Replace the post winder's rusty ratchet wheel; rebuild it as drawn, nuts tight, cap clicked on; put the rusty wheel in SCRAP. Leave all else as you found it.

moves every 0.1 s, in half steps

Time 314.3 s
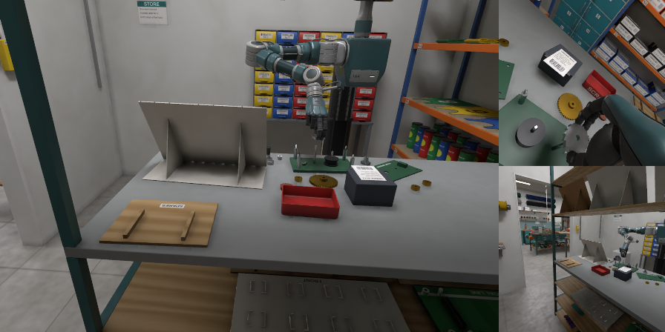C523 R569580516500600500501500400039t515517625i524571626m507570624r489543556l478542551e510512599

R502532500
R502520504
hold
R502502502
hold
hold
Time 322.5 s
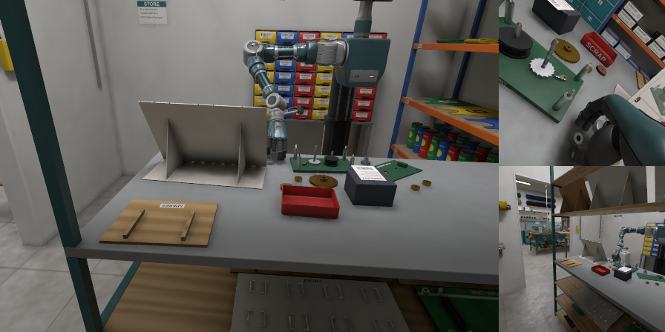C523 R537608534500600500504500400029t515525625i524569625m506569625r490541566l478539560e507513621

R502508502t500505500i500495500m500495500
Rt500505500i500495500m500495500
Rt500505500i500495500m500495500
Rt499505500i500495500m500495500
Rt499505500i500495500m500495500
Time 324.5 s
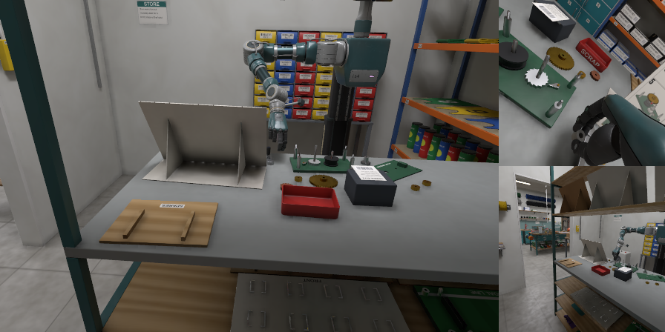C523 R537597534500600499504499400009t515534624i524558625m506559626r490541558l478541553e508512627

R512430497t502511497r500501498l500501498
R522436491
R543446480
R568460465500502500500
R586476454
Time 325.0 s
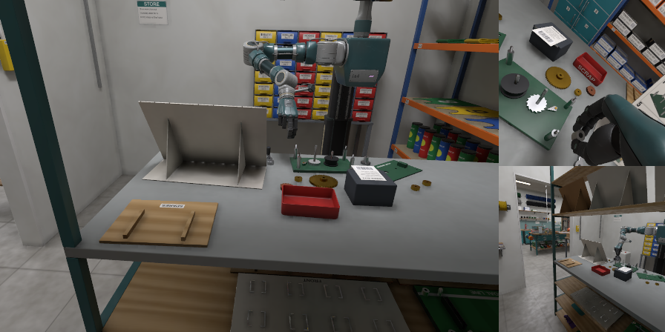C523 R547583529500600499503499400009t515535624i524558625m506559626r490542556l478542551e508512626

R597490449500504500500
R597498451
R586498456
R566502469498502500500
R539508486t501510497m499493497r500501500
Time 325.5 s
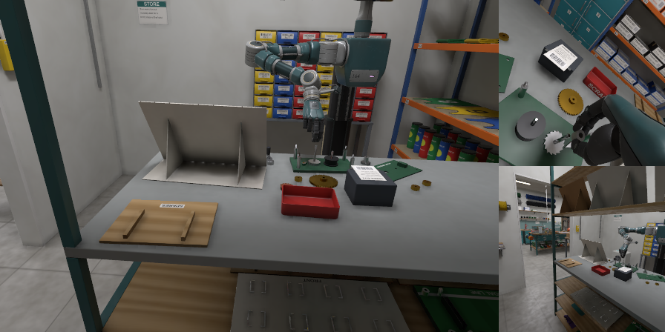C523 R568583518500600499501499400009t515535624i524558625m506559626r490542556l478542551e510512601

R516510497
hold
hold
R504500502
hold
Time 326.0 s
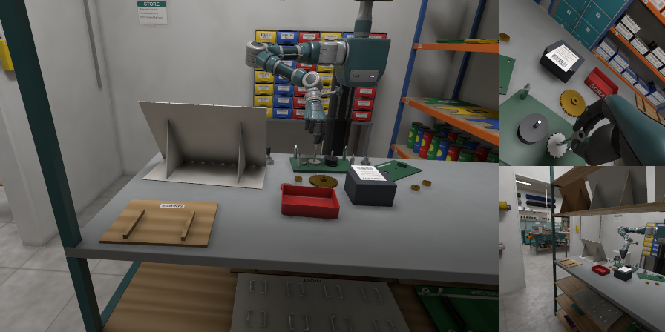C523 R569584517500600499501499400009t515535624i524558625m506559625r490543556l478542551e511512598

hold
R502498502
hold
R502502502498500500500
R502508502496500502500
R502512504496500502500
R504512502
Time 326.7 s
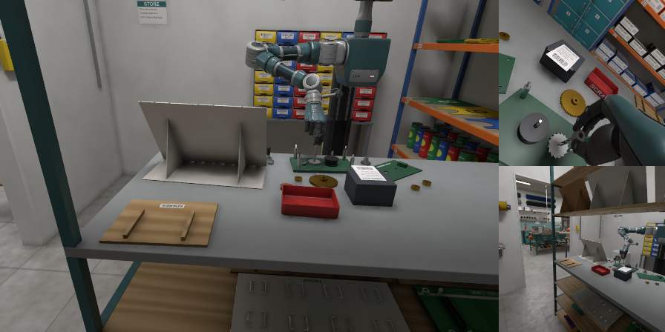C523 R569586517500600497501497400009t515535624i524558625m506559625r490543556l478542551e511513598

R502510502
R502508502
R502504502
hold
hold
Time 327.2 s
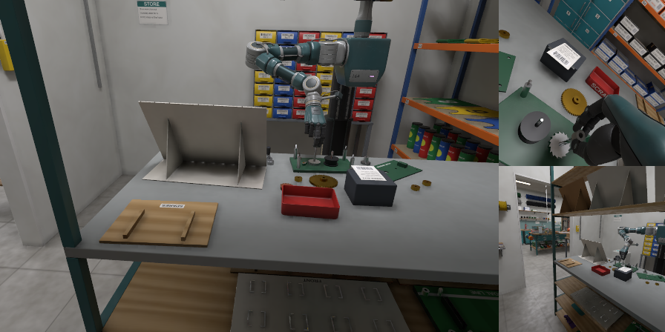C523 R569588517500600497501497400009t515534624i524558625m506559625r490543556l478542551e511513597

R502510502
R502522502t500510497
R502536502
R502546502
R502550502e507508480
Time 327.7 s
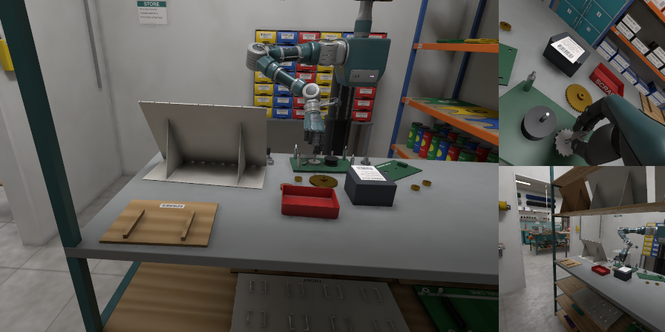C523 R569596517500600497501497400009t515534624i524558625m506559625r490543556l478542551e512515595

R502548502
R502534500
R502524502t500508498i499497499m500496498
Rt500503500i500499500m500499500
Rt500499500i500501500m500501500
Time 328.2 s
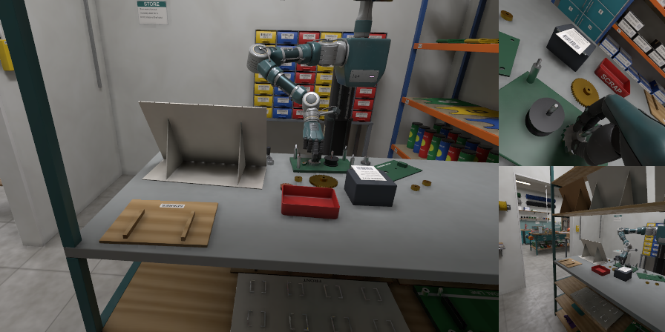C523 R569603517500600497501497400010t515534625i524558625m506559626r490543556l478542551e513517592

Rt500499500i500502500m500501500
Rt500498500i500502500m500502500
Rt500498500i500503500m500502500
Rt500494500i500506500m500506500r500499501l500499501
Rt500487499i500511500m500511499r500497503
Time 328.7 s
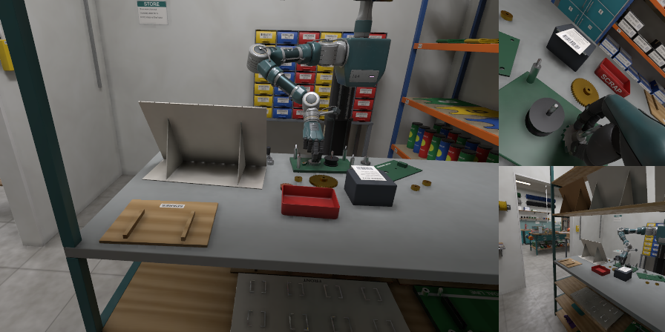C523 R569603517500600497501497400019t515530624i524564625m506564625r490542557l478541551e513517592

Rt501486499m500510500r500498506l501498505
Rt501489499m501506500l501499504
Rt500498500r500500503l501498504
Rt500502501i500501500r500500502l500500504
Rr500500502l500500504
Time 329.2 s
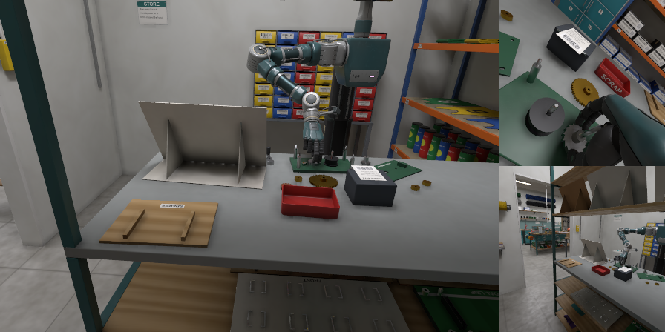C523 R569603517500600497501497400037t515520624i524572625m506572625r490540563l479539557e513517592

Rr500500502
Rt500501500r500500502
Rr500500502
hold
R502498502
R502488502
R502474502
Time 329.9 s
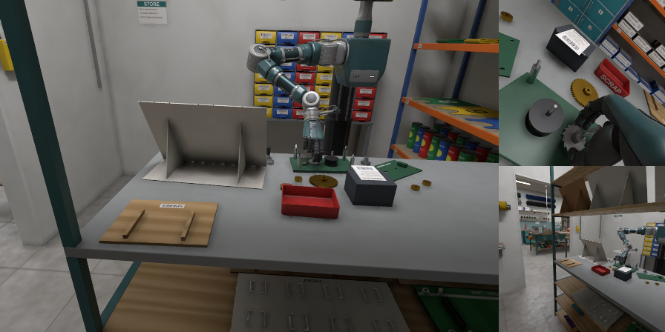C523 R569601517500600497501497400036t515521624i524572625m506572625r490540566l479539560e513516592

R502452502
R502434502
R502422502
R502424502
R502442502
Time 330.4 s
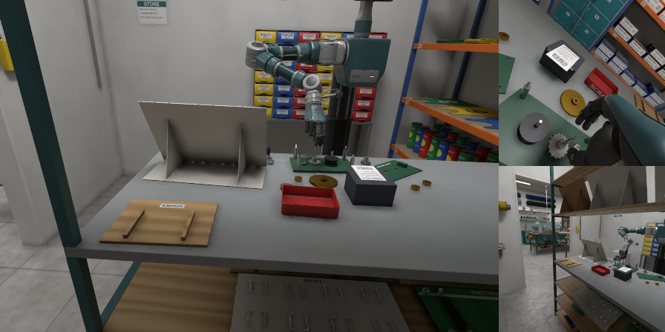C523 R569584517500600497501497400036t515521624i524572625m506572625r490540566l479539560e511513598

R504464502t500501500
R514482503500502500500
R528492507500506500500
R553498513500510500500
R575500516502514500500e521498435
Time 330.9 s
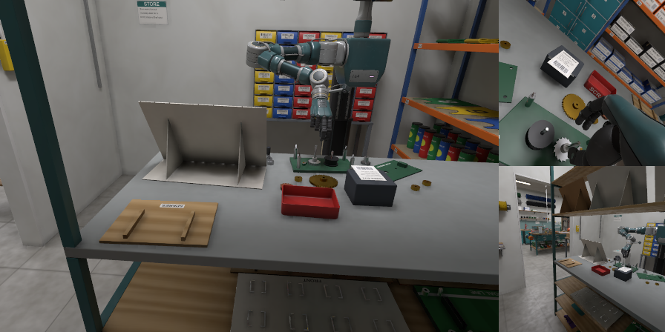C523 R577581519500600497496497400035t516522624i524572625m506572625r490540566l479539560e512512595

R597500519502516500500e535500412
R609500522502518500500e550500394
R615500524502520498500
R615498524500520498500
R613498526502520500500
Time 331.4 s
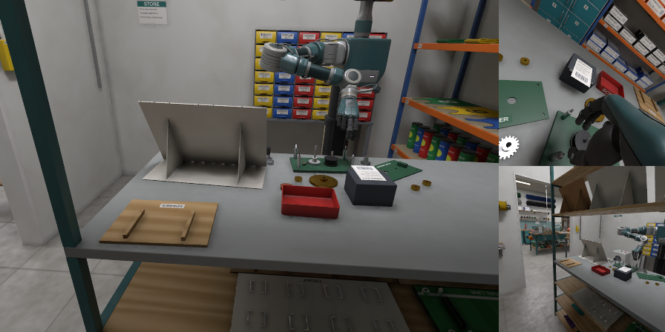C523 R604581524501600498479498402035t516522624i524572625m507572625r490540566l479539560e527514567

R611502526502520500500
R599520523502518500500
R581544518502516500500
R549564513
R520572507
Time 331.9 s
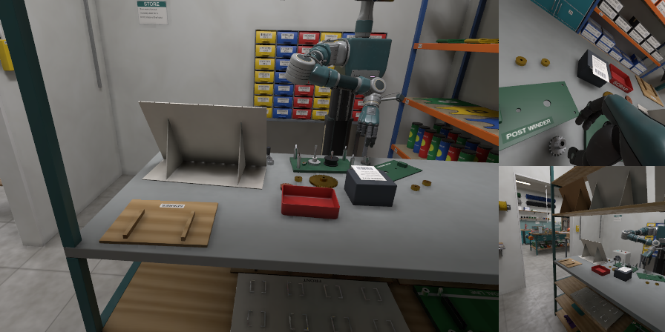C523 R624591529500600500466500406035t516522624i524572625m507572625r490540566l479539560e551523548

R502558504
R500536502
R502516500
hold
R502500502
hold
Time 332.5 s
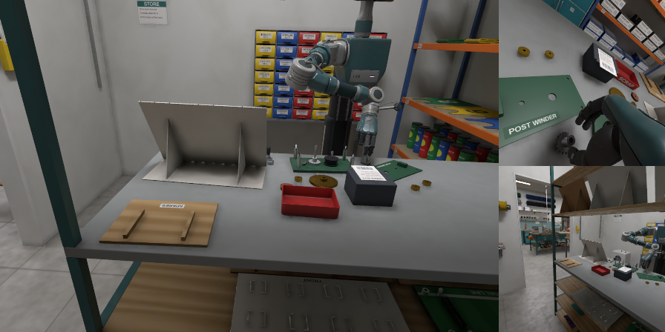C523 R624598529500600500467500406035t516522624i524572625m507572625r490540566l479539560e552528548

R502500502
R502506502
R502514502
R504526502
R504532502t499503500i500498500m500497500
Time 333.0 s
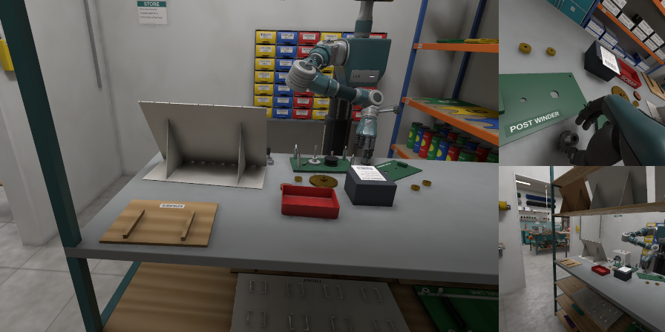C523 R624602529500600500467500406035t516522624i524572625m507572625r490540566l479539560e553529548

R502528502t499505500i500496500m500495500
R502518502i500496500m500495500
R502508502t500505500i500496500m500495500
Rt500505500i500496500m500495500
Ri500496500m500495500
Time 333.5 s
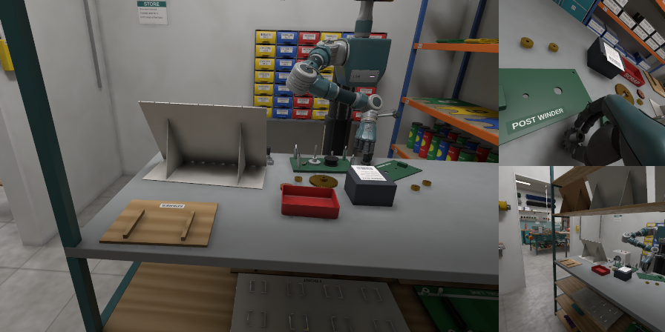C523 R624606529500600500467500406020t515529625i524566625m506564625r490540566l479539560e554532549

Rt500504500i500496500m500495500
Rt500505500i500496500m500495500
Rt500505500i500495500m500495500
Rt500503500i500495500m500495500
Rt500500499i500495500m500500499
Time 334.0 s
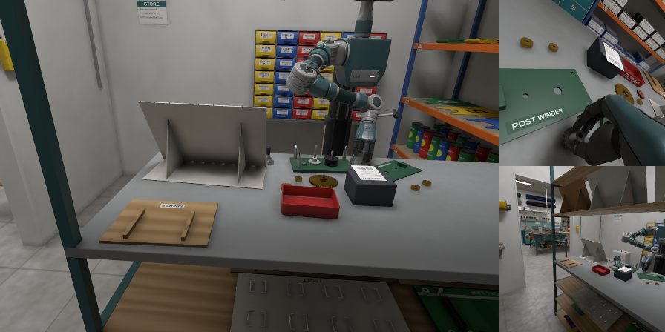C523 R624605529500600500467500406011t515533625i524560626m507559626r490540566l479539560e553532549

Ri500495500
R502500502t500507498i499499499m500496498
Rt501514496i499497498m499493498r500500498l500500498
Rt502516496i499497498m499493498r500500497l501500497
R502498502i499495498
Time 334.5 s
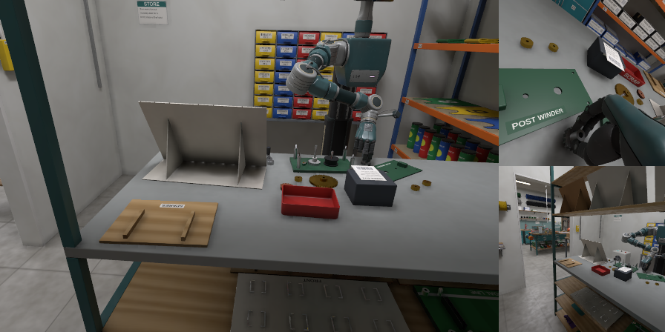C523 R624606529500600500467500406009t515535624i524559625m506558625r490540563l479539557e553532549

R502488502t501513496i499494498m500493497r500500497l501501497
R502476502r500500497
R502456502t500512497l500500498
R502440502r500500497l500500498
R502432502t500514496i498493498m500492497l500500498
